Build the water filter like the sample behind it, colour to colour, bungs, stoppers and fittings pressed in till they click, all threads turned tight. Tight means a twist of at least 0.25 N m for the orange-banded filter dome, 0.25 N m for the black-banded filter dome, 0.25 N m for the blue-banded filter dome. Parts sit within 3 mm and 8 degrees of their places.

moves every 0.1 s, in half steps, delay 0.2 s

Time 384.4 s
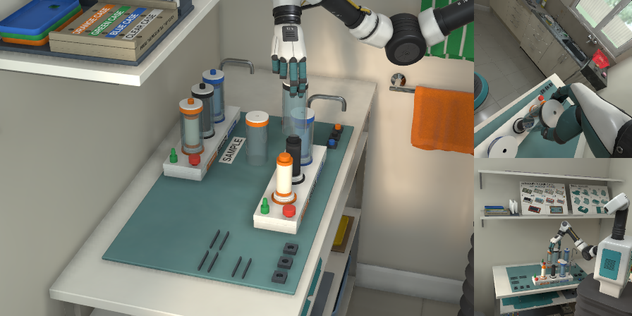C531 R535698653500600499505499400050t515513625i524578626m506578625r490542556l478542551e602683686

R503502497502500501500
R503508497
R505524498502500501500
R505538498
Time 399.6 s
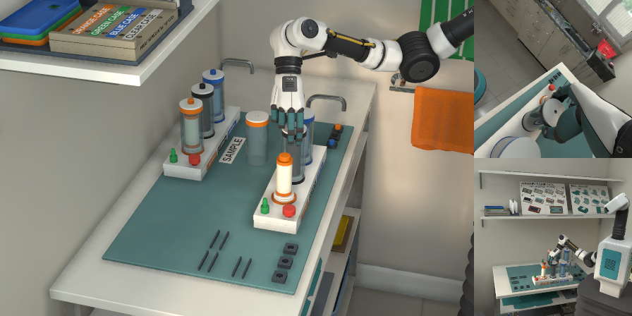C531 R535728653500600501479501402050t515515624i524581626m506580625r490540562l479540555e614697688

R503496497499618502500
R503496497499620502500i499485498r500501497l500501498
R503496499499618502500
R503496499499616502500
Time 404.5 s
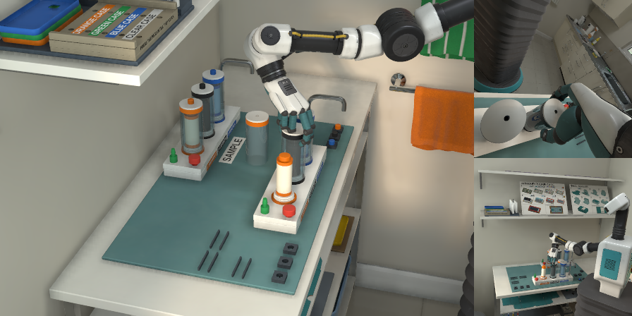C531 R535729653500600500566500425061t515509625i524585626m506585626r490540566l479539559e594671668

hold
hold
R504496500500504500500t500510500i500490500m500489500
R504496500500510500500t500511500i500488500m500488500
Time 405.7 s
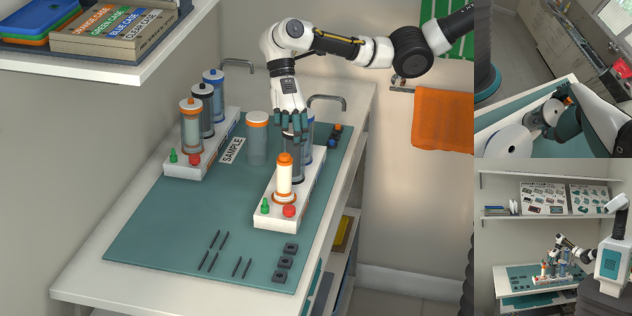C531 R535729653500600501507501400050t515515624i524580625m506580625r490540563l479539557e610694685

R503494497499620502500r500500497l500500498
R503494497499620502500
R503494499499618502500r500501497l500501498
R503494499499616502500
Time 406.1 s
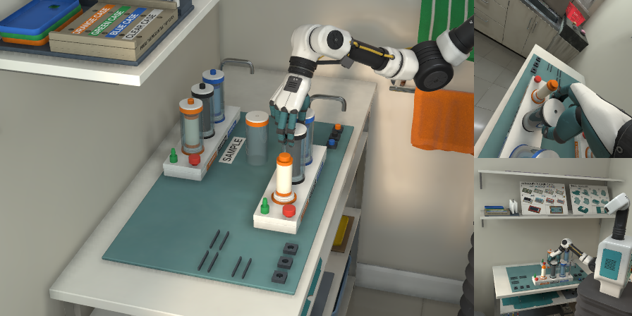C531 R535729653500600501435501424050t514515624i524580625m506580625r490540560l479540554e624706687

R503494499501618503500
R503494499501618503500r500501498l500501498
R503494499501618503500
R503494499502620501500
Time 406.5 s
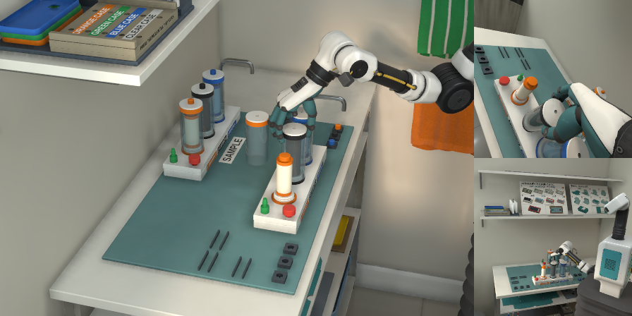C531 R535729653500600500400500494050t515515624i524580625m506580625r490541558l479541553e631712669

R500494500502620501500r499501499
R500496500502622501500
R502496501501622503500
R502494501502620501500
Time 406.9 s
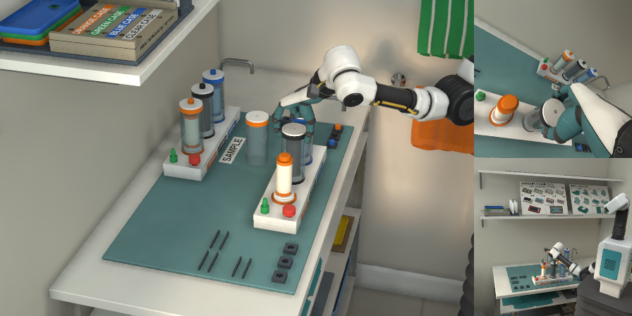C531 R535729653500600500428501569050t515514624i524580625m506580625r490542556l478541551e626705652

R502494501500614500500t503527494r500501499
R502494501500604500500
R504494502502572501500
R504494502502534501500
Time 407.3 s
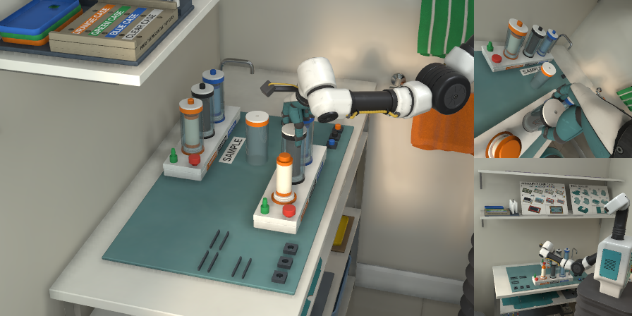C531 R535730653500600500499500600050t514514624i524579625m506580625r490542556l478541551e612690646

hold
hold
Rt503520497i499490499m500490498
R502494501500498500500t501507500i500497500m500497500
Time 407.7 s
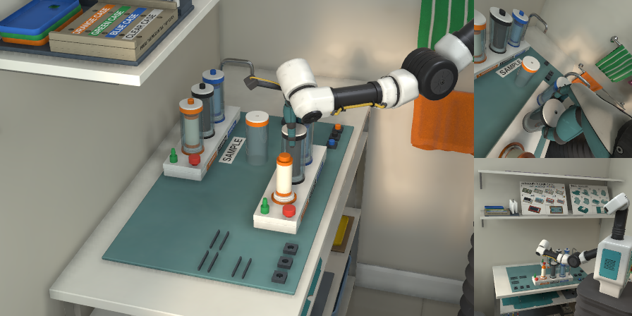C531 R535729653499600500522500598050t514514624i524579625m506580625r490543556l478541551e609686645

R502494501500494500500t500499500i500501500m500501500
R502494501500486500500t500497500i500503500m500503500
R503496499500460500500t500496500i500505500m500505500
R503498497500430500500
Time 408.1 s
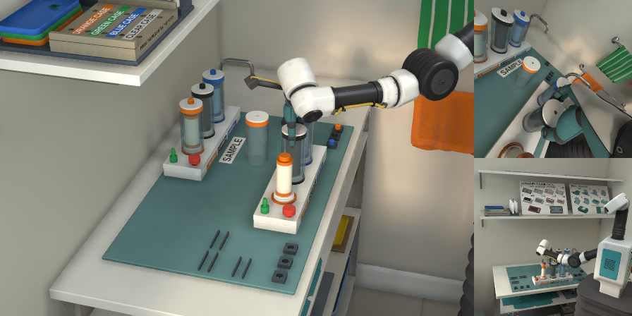C531 R535729653499600500518500598055t514511625i524581626m506581626r490543556l478541551e609687645

R505498498500404500500m500502500
R505496498502388501500t500498500r500499502l500499502
R504496500502380501500t500499500r500498506l501497503
R504498500503378499500t501500500i499500500r500499504l501498505
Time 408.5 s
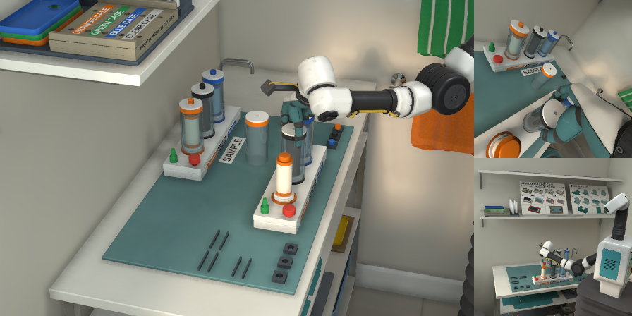C531 R535729653500600499460500592061t514509625i524585626m506585626r490543556l478541551e621701649

R502496501502380501500r500497504
R503496499502378501500t501501500r500499505l500500502
R503496499500378500500l500500502
R503496499500378500500
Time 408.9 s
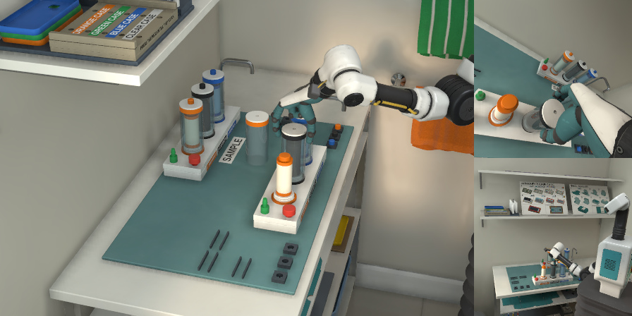C531 R535729653500600500405500532061t515508625i524585626m506585626r490539562l479539556e631711662

R503496499500382500500r500500502l501500502
R503498497500382500500r500500501
R502498496501382498500l500500502
R501496498499382497500
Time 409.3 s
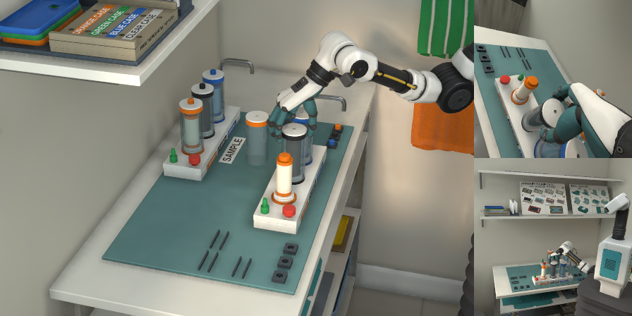C531 R535729653499600501412500453061t515509625i523585626m506585626r490540566l479539558e628710682

R500494500499382497500
R502494501499384497500
R503496499499388497500
R503496499499390497500
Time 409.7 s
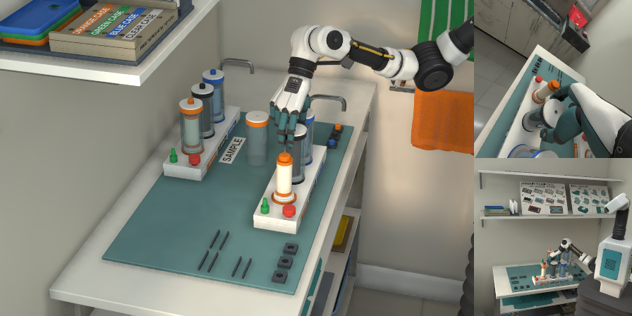C531 R535729653499600501473501404061t515509625i523585626m506585626r490540566l478539559e615699688

R503494499500404500500
R503492499500424500500
R504494500500440500500
R504496500500448500500
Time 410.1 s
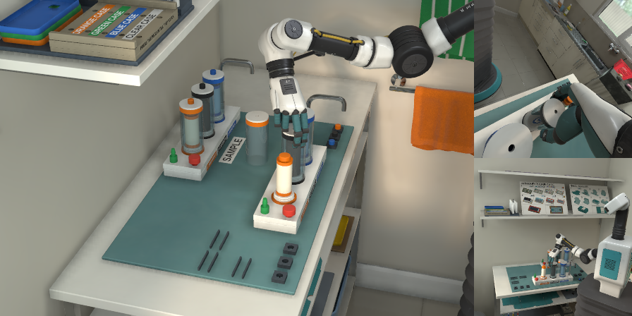C531 R535729653500600500537501407061t515509625i523585626m506585626r490540566l478539559e602685677

R503496499500450500500
R503496497502464501500
R505494498
hold
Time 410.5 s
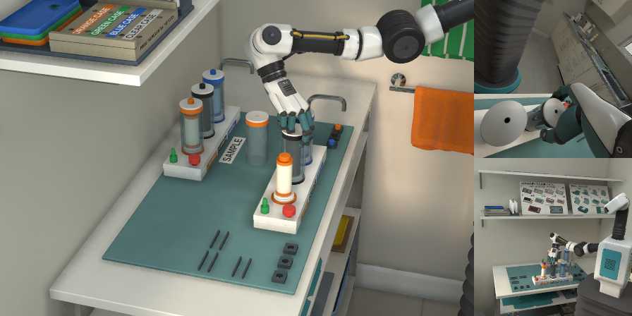C531 R535729653500600500565500424061t515509625i523585626m506585626r490540566l478539559e594671668

hold
hold
R504496500500504500500t500503500i500497500m500496500
R505496498500510500500t500511500i500489500m500488500
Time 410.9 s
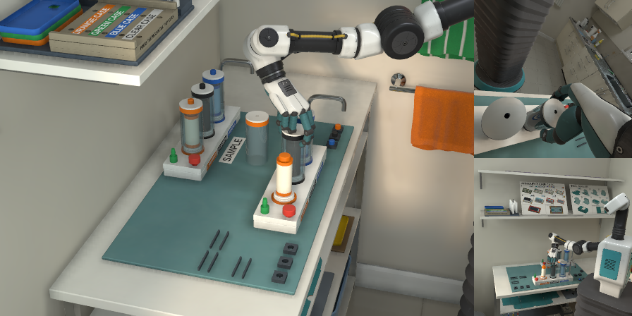C531 R535729653499600500566501425061t515509625i523585626m506585626r490540566l478539559e594671668

R505496498500526500500t500511500i500489500m500488500
R504498500500544500500t500511500i500501500m500500499
R504498502499556502500t501509499i499498499m500496498
R503498503499572502500t502520497i499492499m500491497r500500497l501501498
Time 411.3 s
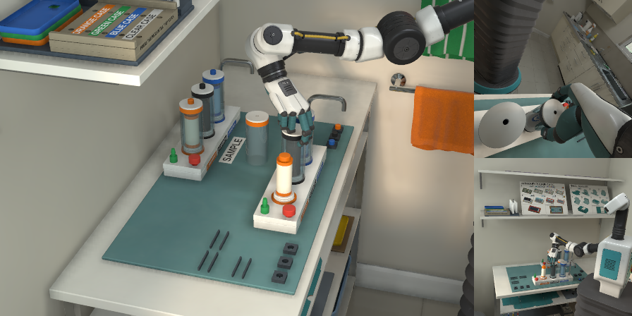C531 R535729653500600501553501415053t515512625i524580626m506580626r490540566l478539559e598679672

R504496500500586500500t503526494i499484498m500484496
R505496498498598499500r500500497l501501497
R503496497497606501500t503526494i498483497m499482496r500500497l501500498
R503496497499614502500t503527494m499483496r500500497l501500498
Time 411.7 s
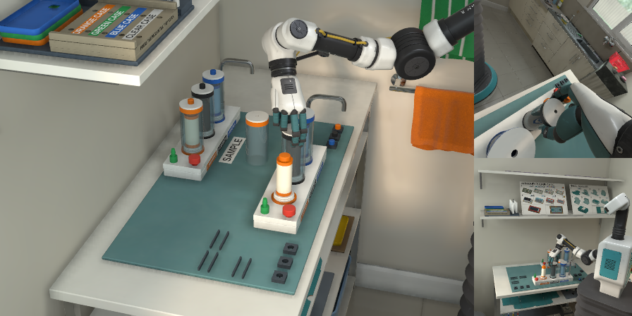C531 R535729653500600501500501400051t515515625i524580626m507581625r490540563l479540557e609694685

R503496497499618502500i498485498l500500498
R503496497499618502500r500500497l500500498
R503496499499618502500
R503496499499618502500r500501497l500501498
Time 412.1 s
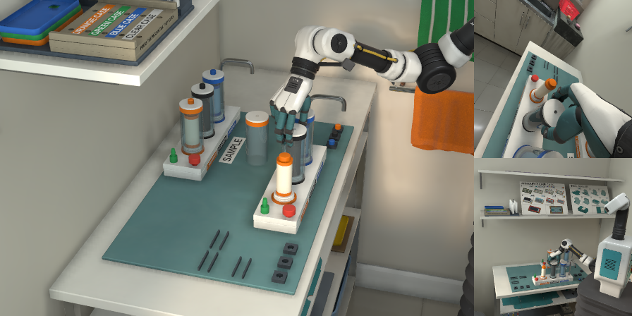C531 R535730653500600500429501430050t515514625i524580625m506580625r490540560l479540554e624706687

R503496499499618502500
R503496499502618501500
R503496499502618501500r500501499l500501498
R503496499502612501500
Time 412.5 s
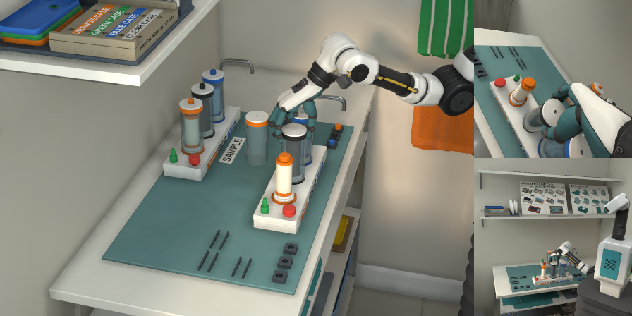C531 R535730653500600499400500502050t515514625i524580626m506580625r490540557l478541552e632712670

R503494499502588501500
R503494499502560501500r499501499
R503494499502542501500
R503494499502534501500
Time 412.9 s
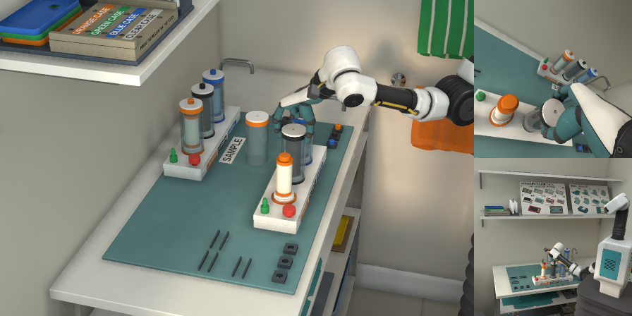C531 R535730653500600499420500559050t516514625i524579626m506579625r490541557l478542551e629709656

R503494499502532501500
R503494499502532501500
R503494499502534501500
R503494499500534500500
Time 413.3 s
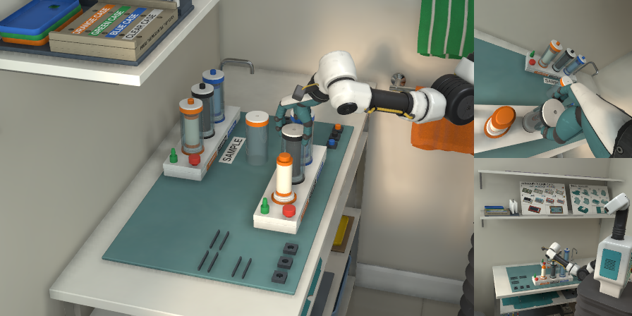C531 R535730653500600500435500576050t516514625i524579626m506579625r490542556l478542551e626706652

R503494499500534500500
R503494499500532500500
R503494499502532501500
R503496499502532501500
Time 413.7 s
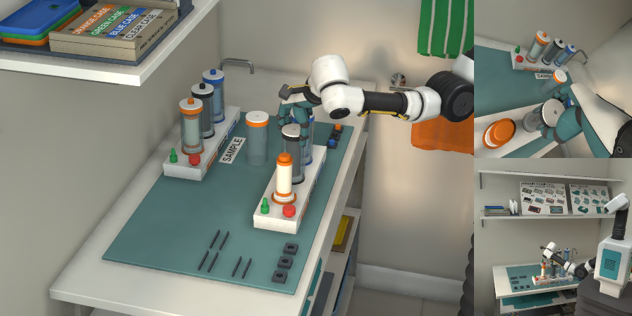C531 R535730653500600500455500589050t516514625i524579626m506579625r490542556l478542551e622702650

R503496499502532501500
R503494499500534500500
R504494500500534500500
R504494502500534500500
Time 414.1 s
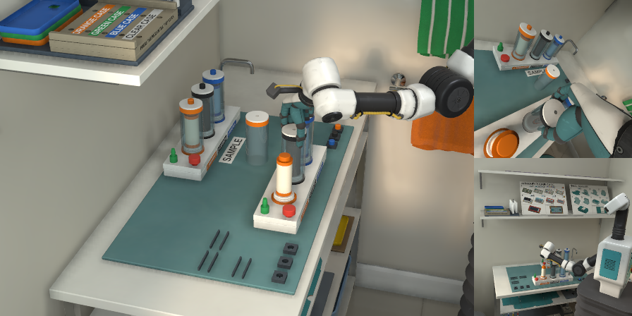C531 R535730653500600500475500597050t514514624i524579626m506579625r490542556l478542551e618698648

R504496500502534501500
R504494500502532501500t507529494r500501500
R504494500500524500500
R504496500500518500500t511529494m499485496
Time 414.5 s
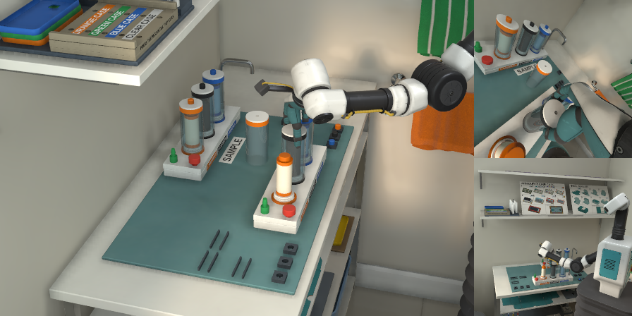C531 R535730653500600500495500600050t510514624i525578626m507580625r490542556l478542551e615694646

R504496500500500500500
Rt514529494
hold
hold
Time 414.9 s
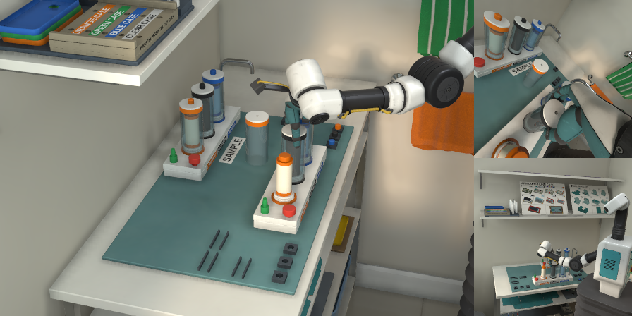C531 R535730653500600500499500600050t510514624i525578626m506579625r490543556l478542551e613692646

hold
Rt513528494m499486497
R503496499500502500500t507514499i498494499m500493499
R503496499500500500500t500499500i500501500m500501500
R503496499500496500500t500498500i500502500m500502500
R503496499502488501500t500496500i500504500m500504500
R503496499500462500500t502490500i499512500m500511500r500499502l500499502
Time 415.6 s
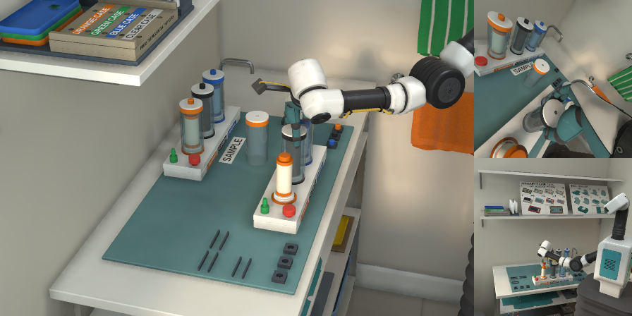C531 R535730653500600500498500600053t510512624i526579626m506580626r490543556l478542551e613693646

R503496499500434500500t504490500i499510500m500510500r501497503l500499503
R504490500499410502500t504494500m500505500r500498506l501498506
R505484498499400502500t502500500i499501500r500499504l500499504
R504476500502394501500t501502500r500500503
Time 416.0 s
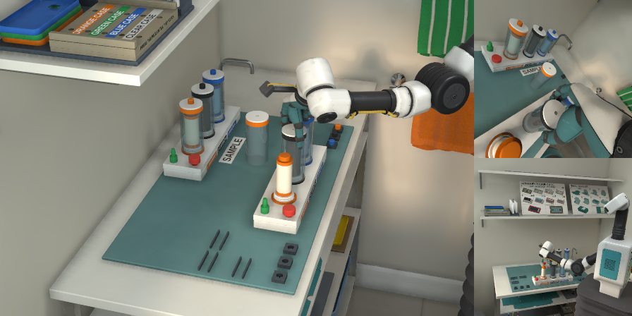C531 R535730653500600500467500594072t513503624i525590626m506590626r490541558l478541553e621701649

R503474499502392501500r500500502l500500502
R502470501502392501500r500500502
R502470501500398500500r500500502
R501466503500432500500r500500502l501500502
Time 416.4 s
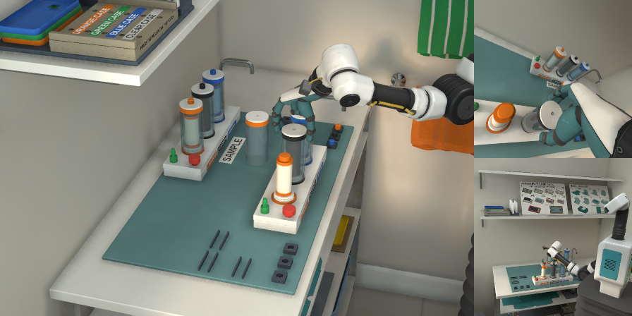C531 R535726653500600500412500548071t515504624i524590626m506590626r490540563l478540557e629709660

R499464508500466500500r500500502
R484464530500480500500r500500502
R468468556500476500500l500499501
R453478584500468500500
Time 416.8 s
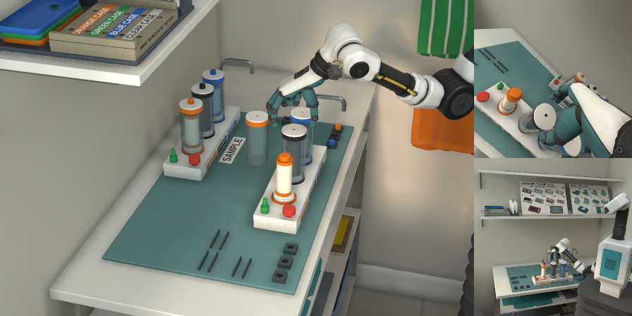C531 R534720655500600500400500509071t515504624i524590626m506590626r490540565l479540559e626709670

R448492597500462500500
R447510599500460500500
R452530592500462500500
R457546582500466500500
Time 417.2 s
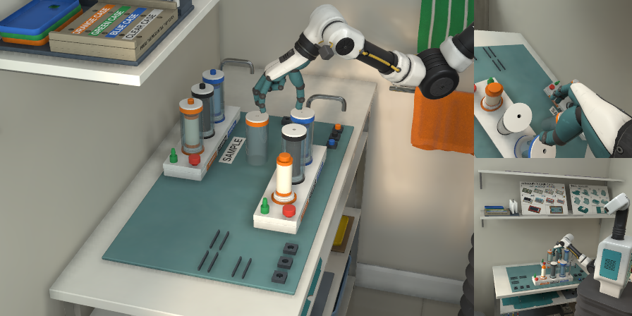C531 R525717671500600500401500485071t515504624i524590626m506590626r490540566l478539560e619701692

R463554567499472502500
R474546548499480502500
R485530528499488502500
R494512513
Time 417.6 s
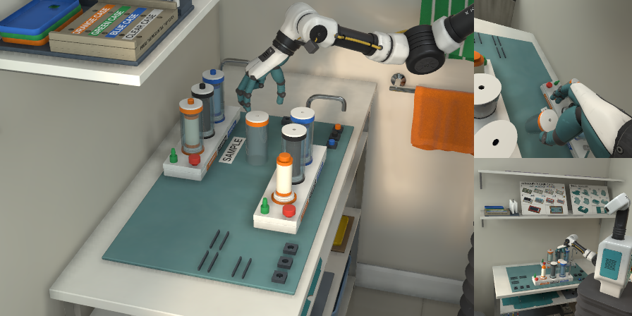C531 R516727687500600500407500464071t515504624i524590626m506590626r490540566l478539560e616694702

R500504504502498501500
R504498500
hold
hold
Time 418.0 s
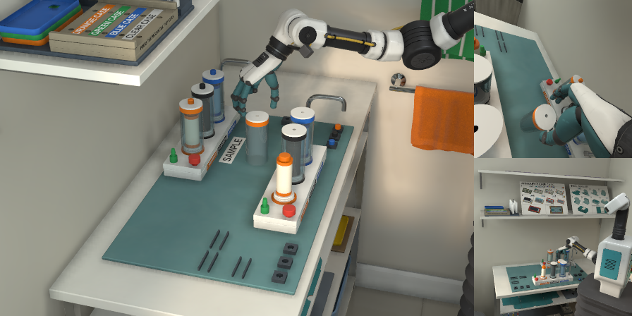C531 R515730690500600500408500460071t515504624i524590626m506590626r490540566l478539560e615694702

R503504499t500499500m500501500
R501514498
R503530499
R503538499
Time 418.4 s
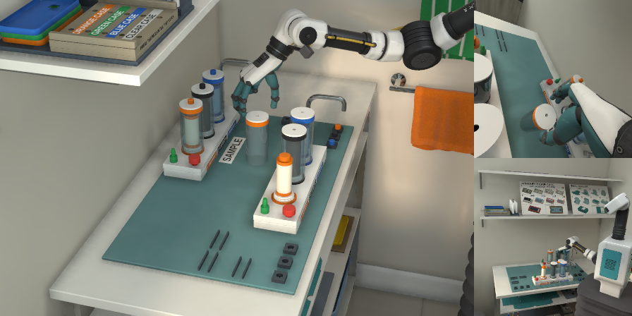C531 R515731690500600500408500460071t515504624i524590626m506590626r490540566l478539560e615694701

R503536499
R503524499
R503510497
hold
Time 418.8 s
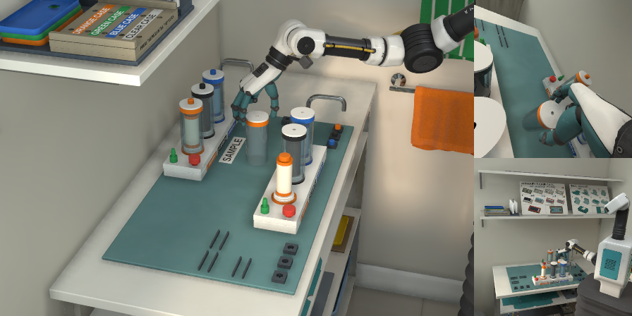C531 R514738690500600500408500460072t515503624i524590626m506590626r490540566l478539560e616695699

R503496499
hold
hold
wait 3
R501496498
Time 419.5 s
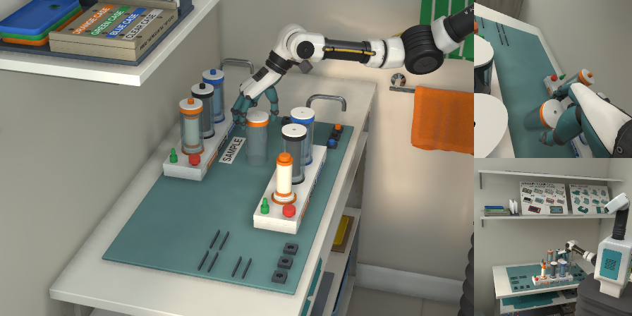C531 R514739690500600500408500460072t515503624i524590626m506590626r490540566l478539560e616695699

hold
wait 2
Rt500512500i500490500m500488500
hold
Rt500512500i500491499m500488499
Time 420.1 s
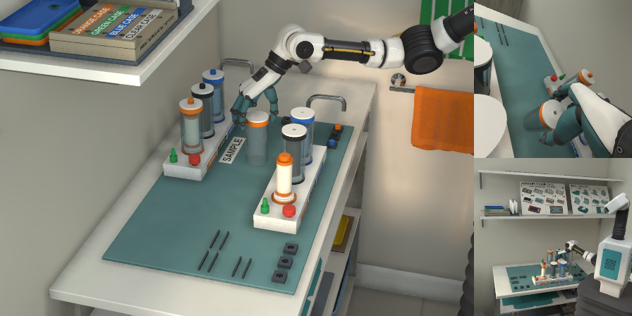C531 R514739690500600500408500460072t515503624i524590626m506590626r490540566l478539560e616695699

Rt500505500i500489499m500487499
Rt501503500i500498500m500497499
Rt501515498i499495499m500494498r500501498l501501498
Rt502528495i499493499m500492497r500500497
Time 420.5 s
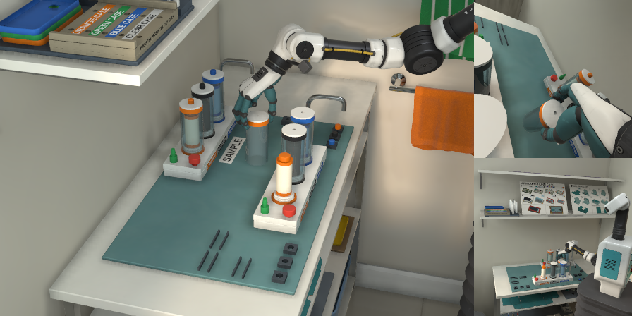C531 R514739690500600500408500460053t515510625i524578625m506577626r490540566l478539560e616695699

Rt502529494i499489498m500488496l501500497
R504486500t502529494i499485498m500485496r500500497l501500497
R505472498m500484496r500500497
R510448493500496500500r500500497l500500498
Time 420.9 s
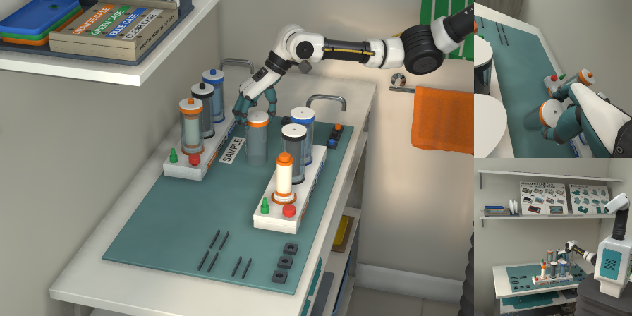C531 R514739690500600500408500460050t515514624i524580625m506579625r490540563l479539557e616695699

R516422483500488500500r500500497l500500498
R524398476500482500500
R528386471500480500500r500501497l500501498
R530382467498480499500
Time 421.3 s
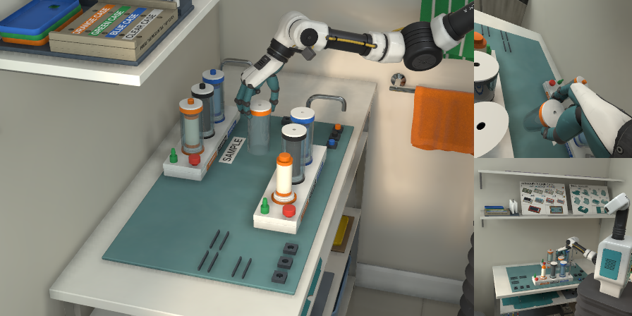C531 R517726687500600500411500454050t515513624i525579625m506578625r490540560l479539554e616693703

R528380467498478499500
R528384462500476500500i498486498r499501498l500501498
R530386457500472500500
R536406439500462500500
